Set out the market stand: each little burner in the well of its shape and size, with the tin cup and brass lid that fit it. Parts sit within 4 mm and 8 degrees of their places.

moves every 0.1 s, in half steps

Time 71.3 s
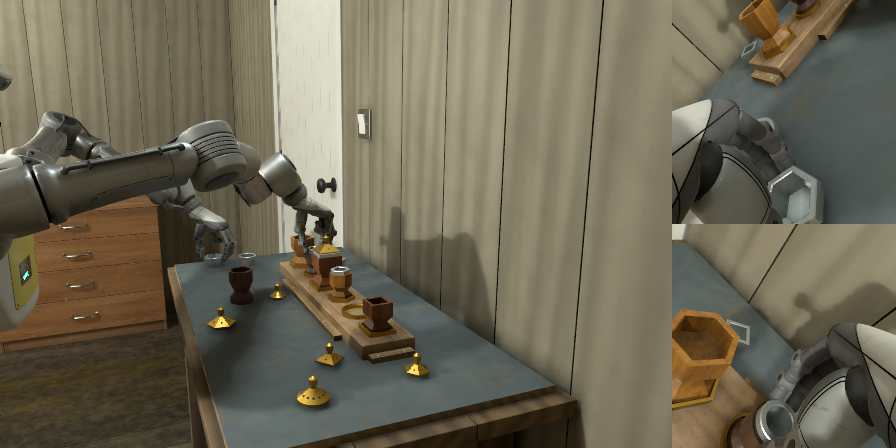C512 R485585592500600500581500558033t514524634i526573636m507573635r489547560e446517490 L408603639500600500400500507050t513485634i526419636m507419636r489457570e305512632

Rt499509498 Lt501490499i500505499m500505499r500500497
Rt499509499 Lt500491499i500506499r500500497
Rt499509499 Lt500491499r500500497
Rt499509499i500496499m500497499 Lt500491499r500500497
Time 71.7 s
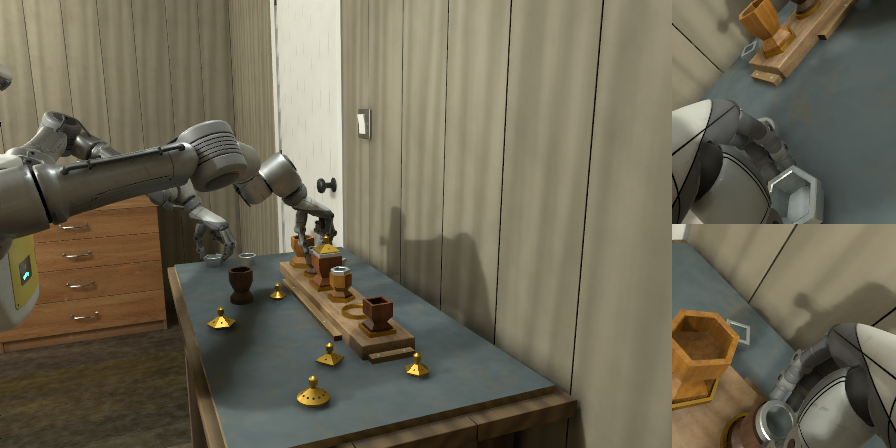C512 R485585592500600500581500558033t514524634i526573636m507573635r489547560e446517490 L408603640500600500400500507049t513484634i526419635m507419636r489457566e305512632

Rt499504499i500498499m500498499 Lt500490499r500499497
R500500496t500500499i499500500m500499500
Rt500499500i500501500m500501500 Lt500490499r500499497
Ri500501500
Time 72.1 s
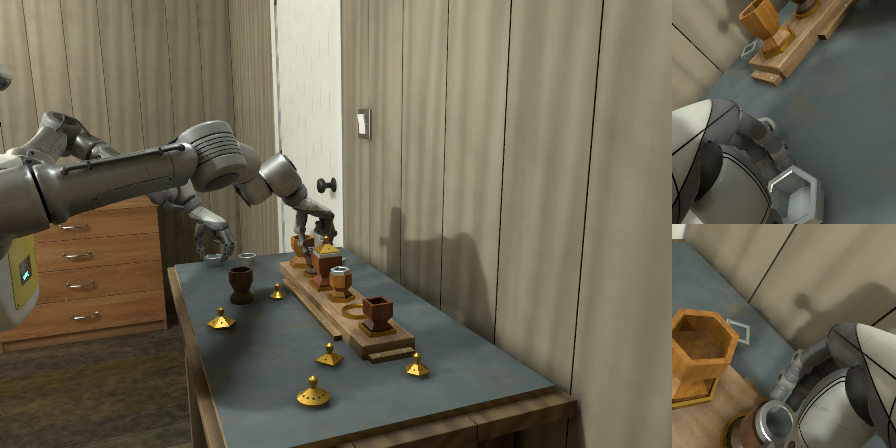C512 R485585592500600500581500558036t514522634i526574636m507574635r489547560e446517490 L408603640500600500400500507049t513484634i526419635m507419636r489455562e305512632

R497492497t500499500i500501500m500502500
R497482497t500499500i500502500m500502500 Lt500490499i499505500r500499499
R492470493500502500500t499495500i500506500m500506500r500499501 L497490497t500490499
R482460487500504500500t499493500i500510500m500509500r500498505 L497480497t500490499r500498499
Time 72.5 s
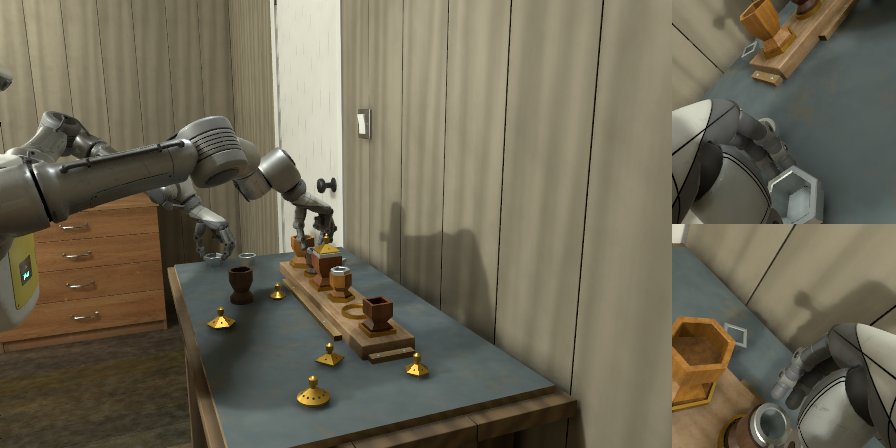C512 R484581591500600500582500557043t513519634i526578636m507579635r489546561e446515489 L408602640500600500400500507049t513484634i526419636m507419636r489454561e305512632

R462462475500510500500t499491500i500512500m500511500r500499506 L505462493500498500500t500490499
R440472460500520500500t498490500i500512500m500511500r500499506e500452478 L517440489t500490499
R425486450500526500500t498489500i500511500m500511500r500499506e498454482 L539430483500494500500t500490499
R417498443500530500500t498489500i500510500m500511500e496458483 L561430474500488500500t500490499
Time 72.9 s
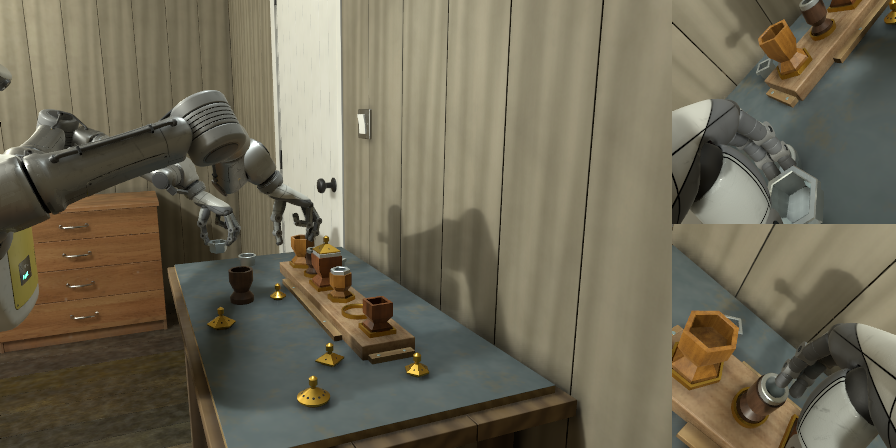C512 R471577583501600501590499544071t511507634i526594636m507593636r489544569e446505483 L414590637500600500400500503049t513484634i526419636m507419636r489453560e305510632

R415508442497532501500t499494500i500507500r500499503e491468495 L579440468500484500500t500490499e562498513
R414512444497534501500e488476504 L590448466500482500500t500490499
R414512444497534501500t500501500e486480508 L593454464501482498500t500490499
R416512445499532502500e483478511 L593460463501482498500t500490499
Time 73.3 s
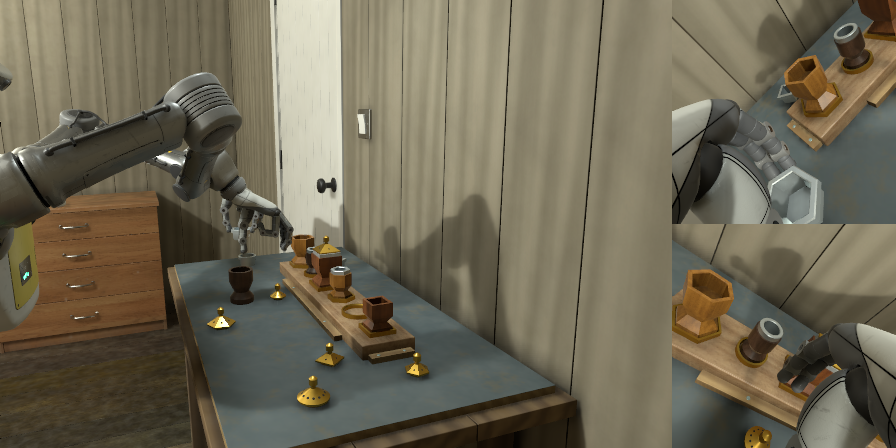C512 R453579571501600501598499521080t511503634i526599636m507599635r489543571e445498482 L433579630500600499401500489049t513484634i526419636m507419636r489453560e319510634

R426514453497526501500 L593464463503482499500t500490499
R442518461497516501500 L594466461502482501500t500490499
R462522475497508501500 L596468461500482500500t500490499
R482522487 L598468462501482498500t500490499
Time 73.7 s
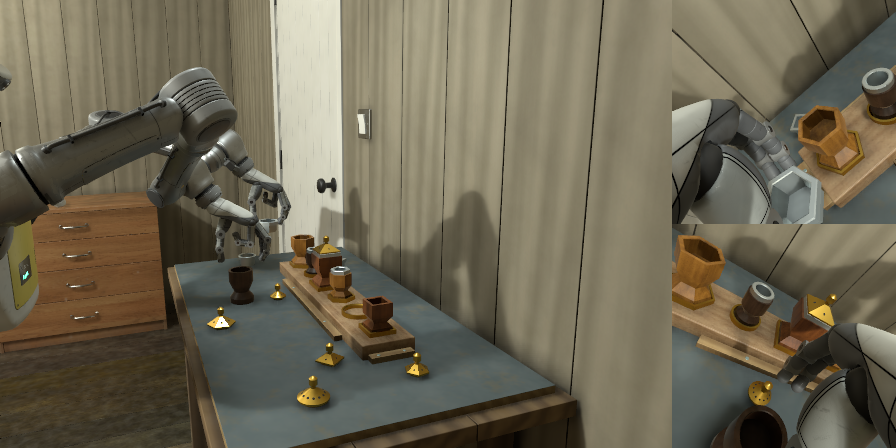C512 R442583565501600500600499510080t511503634i526599636m507599635r489543571e443496483 L455572623499600499403499476049t513484634i526419636m507419636r489453560e340510634

R492516493 L593472463501482498500t500490499e600498480
R495506496499500502500 L588478465503484499500t500490499
L576490469503488499500t500490499
L557506474t500490499
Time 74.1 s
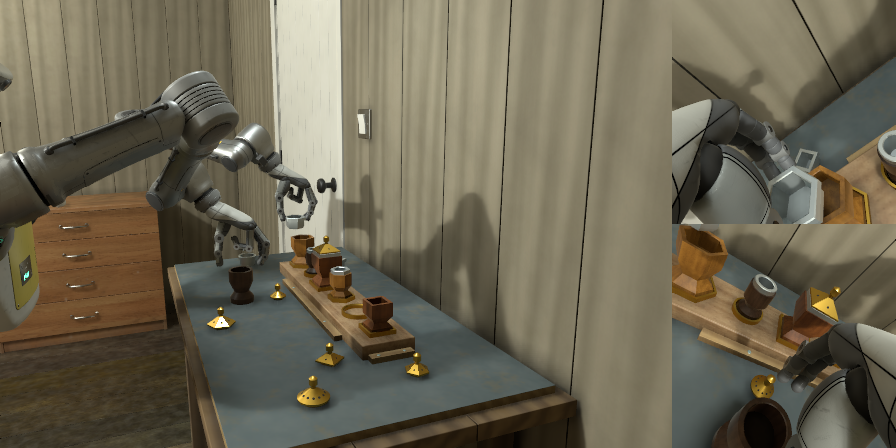C512 R442585564500600500600500510080t511503634i526599636m507599635r489543571e443497484 L471569616499600500406499466049t513484634i526419636m507419636r489453560e360510629

L534518485501498498500t500490499
L514520492t500490499
L503514497t500490499
Lt500490499
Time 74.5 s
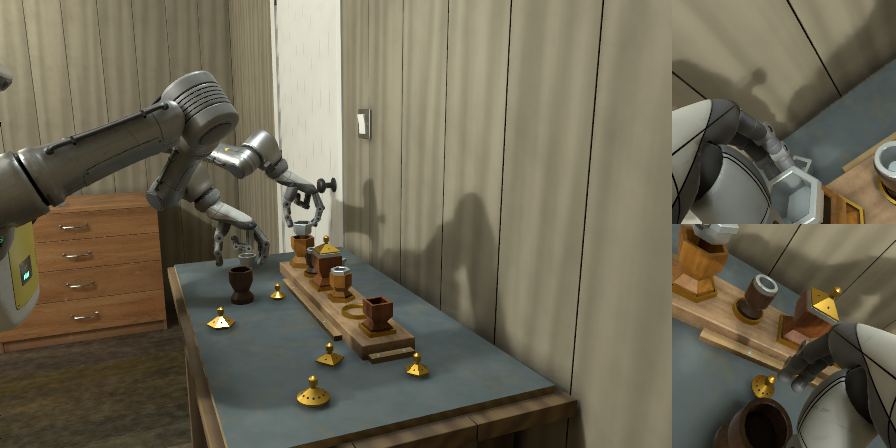C512 R442585564500600500600500510080t511503634i526599636m507599635r489543571e443497484 L476573615500600500406500465049t513484634i526419636m507419636r489453560e366513628

Lt500490499
Lt500490499
Lt500490499i500505499
Lt500490499
Lt500490499
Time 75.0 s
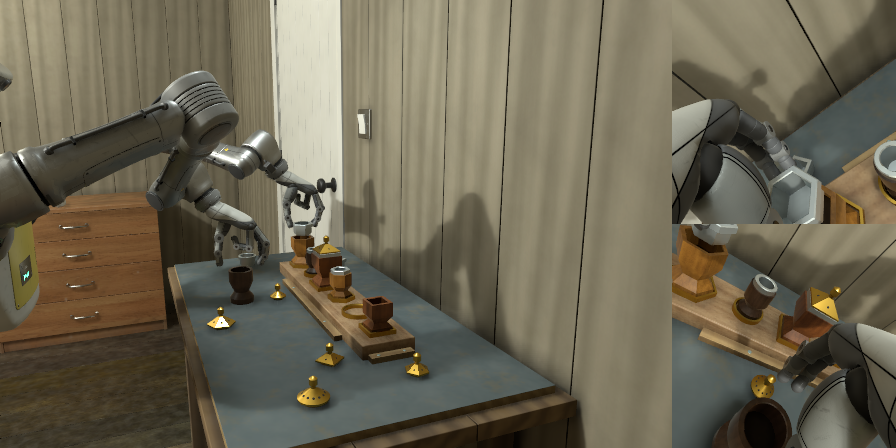C512 R442585564500600500600500510080t511503634i526599636m507599635r489543571e443497484 L476573615500600500406500465049t513484634i526419636m507419636r489453560e365513628

L496498499t500490499
Lt500490499
Lt500490499
Lt500490499
Lt500490499
Rt500499500i500499500m500498500 Lt500490499
R499506497t500502500i500496500m500495500 L499502497t500490499
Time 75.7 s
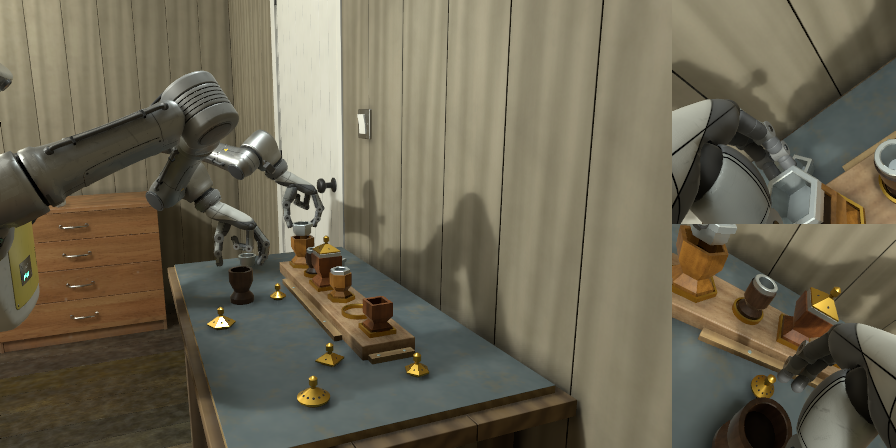C512 R442585564500600500600500510080t511503634i526599636m507598635r489543571e443497484 L476574615500600500406500465049t513484634i526419635m507419636r489453560e365513628

R499514497 L499506497500498500500t500490499
R499520497i500496500m500495500 L499512497t500490499
R501520498t500502500i500496500m500495500 L499516497t500490499
R499520497t500502500i500496500m500495500 L499518497t500490499
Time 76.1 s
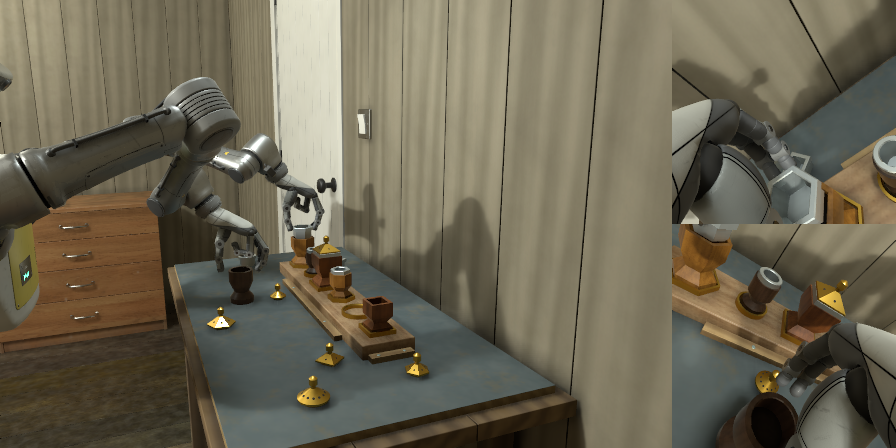C512 R442589564500600500600500510072t511505634i526593636m507592635r489543571e443500485 L476576615500600500407500464049t513484634i526419635m507419636r489453560e366515628

R499520497t500502500i500496500m500495500 L499518497t500490499
R499518497t500502500i500496500m500495500 L499514497t500490499
R499512497t500503500i500496500m500495500 L500510496t500490499
R497506497i500495500m500495500 L500504496t500490499
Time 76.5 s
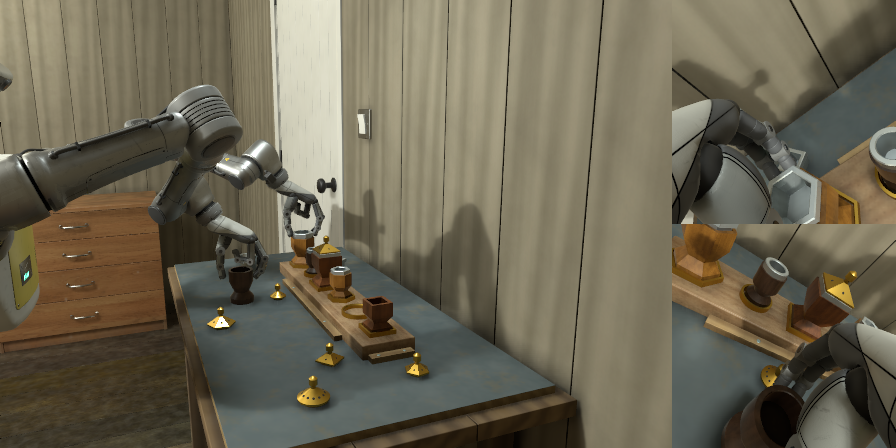C512 R442593564500600500600500510063t511507634i526588636m507585636r489543571e444503486 L476580615500600500407500464049t513484634i526419635m507419636r489453560e366517628

R499502497t500503500i500495500m500495500 L497502497t500490499
R499500497t501503500i500495500m500495500 Lt500490499
Ri500494500m500501500 Lt500490499
Rt501504500i500494500 L499498497t500490499
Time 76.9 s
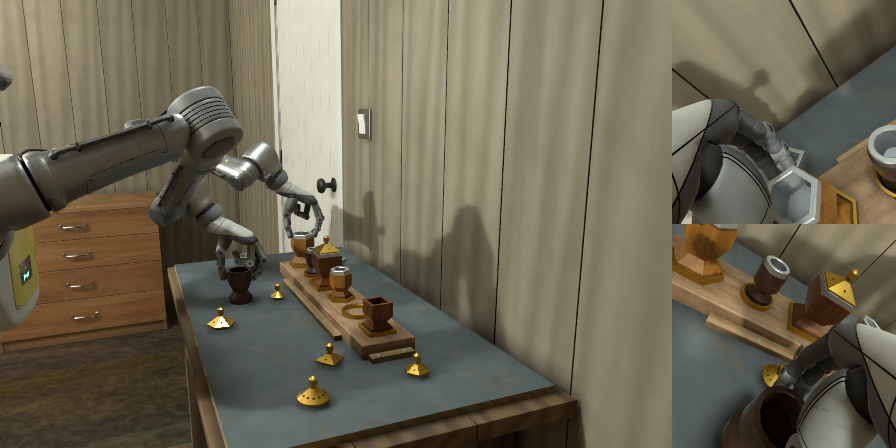C512 R442594564500600500600500510055t512510634i526582636m507581636r489543571e444503486 L476581615500600500407500464049t513484634i526419635m507419636r489453560e366517629

Rt501504500i500494500 Lt500490499
Rt500502499i500498499m500497499 Lt500490499
Rt500507499i499497499m500494499r500500498 Lt500490499
Rt500509499i499496499m500494499r500500497 Lt500490499
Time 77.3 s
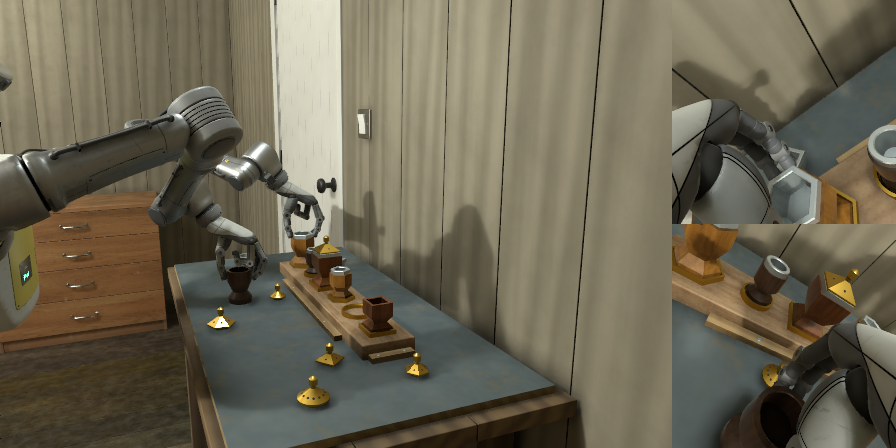C512 R442594564500600500600500510053t512511634i526580635m507580635r489543571e444503486 L476581615500600500407500464049t513484634i526419635m507419636r489453560e366517629

Rt500508500r500500497 Lt500490499
Rt500510500i499493499m500495499r500500497 Lt500490499
Rt500510499r500500497 Lt500490499
R499496497t500510499r500500497 Lt500493500i500503500m500504499
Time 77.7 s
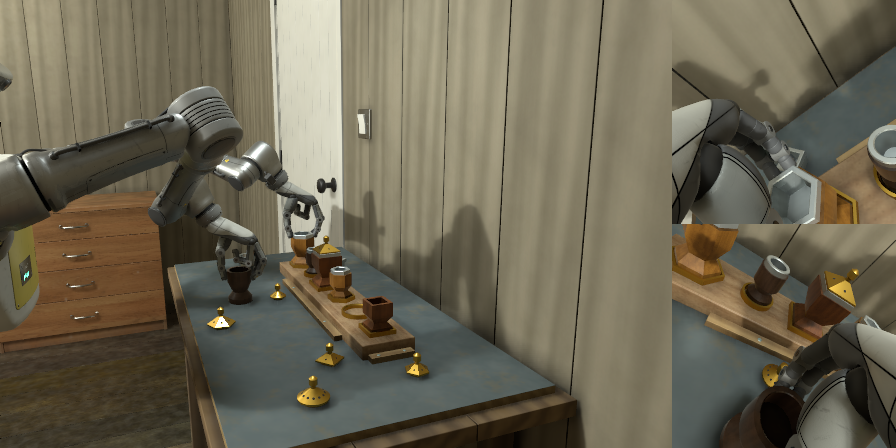C512 R442594564500600500600500510051t512512634i526579635m507579635r489543566e444503486 L476581615500600500407500464049t513484634i526419635m507419636r489453560e366517629

R499486497t500510499r500500497e496490500 L499498497t500498500i500501500m500501500
R501472496t500510499r500501497 L499500497t500501500i500499500m500499500
R513452488t500510499i500494499r500501497
R530438477t500510499 L497496497i500499500m500499500
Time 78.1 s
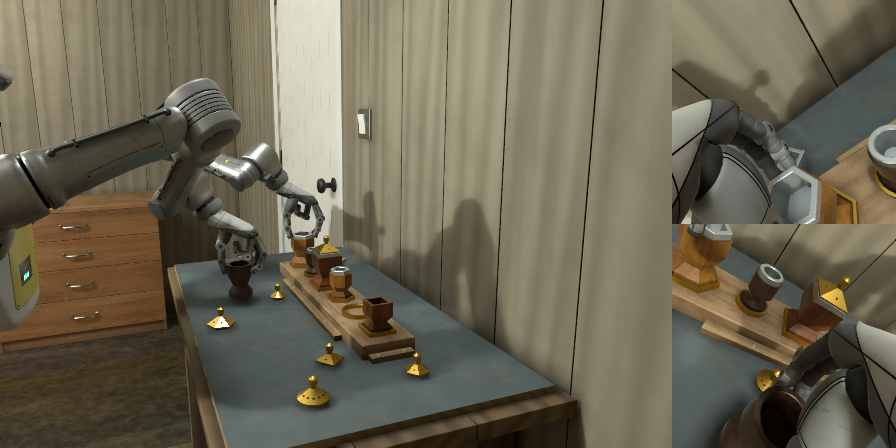C512 R442590564500600500600500510051t512512634i526579635m507579635r489544563e444499484 L476581615500600500407500464051t513486634i526418636m507418636r489453560e366517629

R555436463t500510499r500501498 L500486496t500501500i500499500m500499500e503492497
R573442453t500510500 L496472499t499503500i500496500m500496500e501484496
R584450448t500510500r499502499 L485460505500496500500t499506500i500491500m500491500r500502504e489480500
R587458445t500510500 L469458514500490500500t499508500i499489500m500489500r500501505
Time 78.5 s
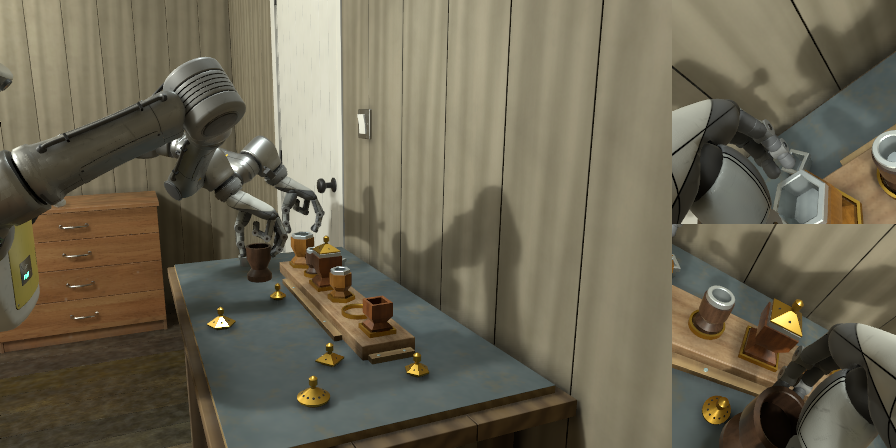C512 R458576555500600500600500510051t512511634i526579635m507579635r489546561e449492470 L475576616500600500407500463059t512489634i526413636m507413636r489454561e364514629

R587460445t500510499 L449470528501480498500t499507500i499491500m500491500r500501506
R587462445t500510499e516490435 L433486537500472500500t499504500r500501506
R587464445t500510499e513492438 L424502542500466500500t500501500r500501505
R587466445t500510499e514498441 L424510544502462501500t500499500r500501504
